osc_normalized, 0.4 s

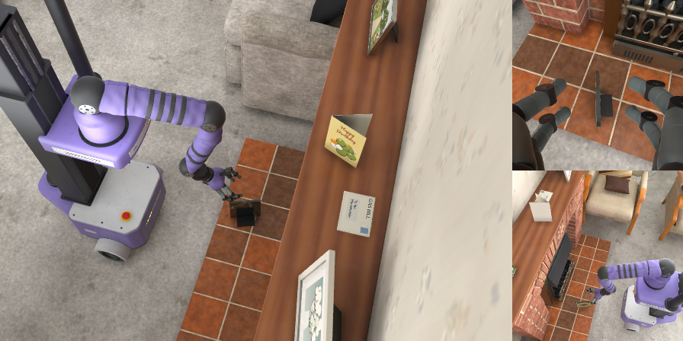R 470 111 351, 63 22 -74, 33 -94 0, 67, tips 19 -41 147, 18 41 147, -18 41 146, -18 -41 146. Camera 799 -803 2273, -12 46 -88, 96 27 1

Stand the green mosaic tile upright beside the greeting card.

[-0.003, -0.001, -0.220, 0.000, 0.000, 0.000, -0.05, 0.000, 0.000, 0.000, 0.000, 0.000, 0.000, 0.000, 0.000, 0.000, 0.000, 0.000, 0.000]
